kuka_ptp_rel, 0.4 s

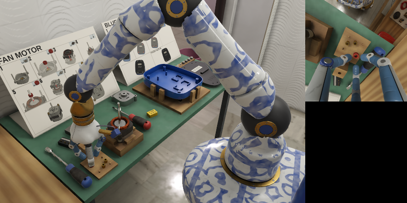R joints -10 37 10 103 -9 41 -50, 506 143 49, 0 1 -100, 26 97 1, 27, tips 0 -21 146, 18 11 146, -19 11 146. Torso joints 514. Base. Camera 81 585 682, 35 -73 -58, -90 -44 1

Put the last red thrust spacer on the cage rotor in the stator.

PTP_REL {A1 -1.03, A2 2.78, A3 -0.91, A4 -0.33, A5 -1.02, A6 -2.07, A7 1.08}
GRIP(17.6)
SET_thumb({thumb_x 0.0, thumb_y 1.9, thumb_z 1.9})
SET_index({index_x -0.9, index_y -0.2, index_z 2.1})
SET_middle({middle_x 0.7, middle_y -0.3, middle_z 2.1})
